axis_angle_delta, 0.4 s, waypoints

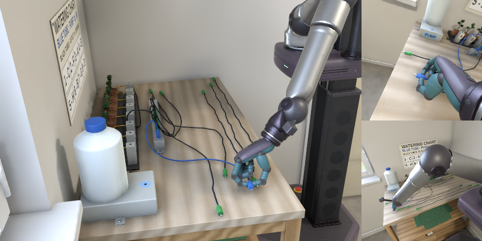R 424 554 876, 8 36 -93, 98 -19 1, 1, tips 18 35 106, 19 57 107, 6 44 64, -9 41 57, -21 41 52. Base. Camera 682 1354 1493, -9 -89 -44, -99 13 -5

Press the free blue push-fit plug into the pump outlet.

position: 1.2 -0.8 5.4; rotation: -0.73 -0.36 0.59 25.2; gripper: 0.0; thumb: 0.0 0.6 -0.3; index: 0.1 -0.7 -0.3; middle: 0.0 0.1 -0.2; ring: -0.1 0.3 -0.2; little: 0.0 0.1 -0.2
base: 0.0 0.0 0.0
